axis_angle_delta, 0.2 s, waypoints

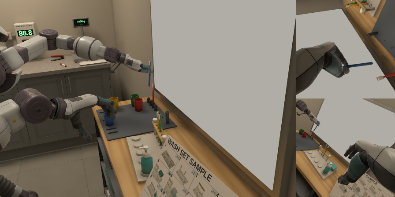R 567 -373 347, 39 25 -89, 76 46 46, 85, tips 21 5 153, 33 111 155, 9 111 154. L 879 411 304, 84 34 -42, -38 93 -1, 0, tips 21 -44 153, 25 -69 155, 9 -56 79. Base. Camera 613 -1239 762, 14 92 -36, 98 -17 -5

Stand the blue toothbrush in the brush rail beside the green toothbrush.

right position: 0.0 -0.1 0.0; rotation: 0.77 -0.64 0.00 0.1; gripper: 8.6; thumb: 0.0 0.0 0.0; index: 0.0 0.0 0.0; middle: 0.0 0.1 0.0
left position: -0.5 -4.1 -0.2; rotation: 0.56 0.04 0.83 1.2; gripper: 0.1; thumb: 0.5 -1.6 -0.5; index: 0.2 1.7 -0.6; middle: 0.0 0.1 0.1
base: 0.0 0.0 0.0
